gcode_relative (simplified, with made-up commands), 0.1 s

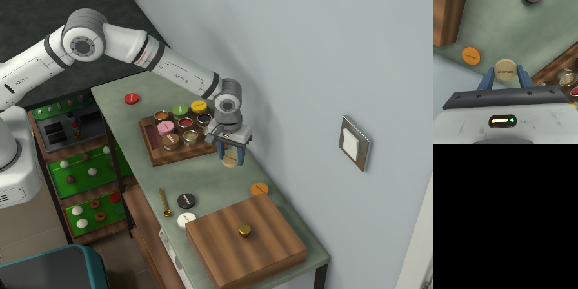R 688 -218 76, 3 2 -100, -68 73 -1, 49. Base. Camera 319 -1281 1186, 22 70 -68, 94 -33 -4

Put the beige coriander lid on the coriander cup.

G91 G1 X-7.0 Y14.8 Z9.8 A0.6 B-0.7 C0.0 S37.1
